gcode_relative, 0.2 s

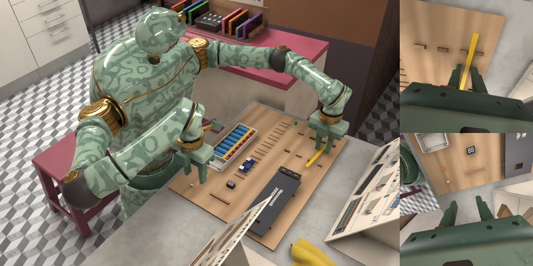R 468 -199 139, -1 0 -100, 100 -2 -1, 44. L 674 209 23, 0 -5 -100, 100 -9 1, 24. Base. Camera 916 -653 851, -51 55 -66, 78 62 -8

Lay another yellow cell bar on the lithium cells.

T2 G91 G1 X0.7 Y-0.1 Z-0.1 A0.0 B0.0 C0.0 S5.1
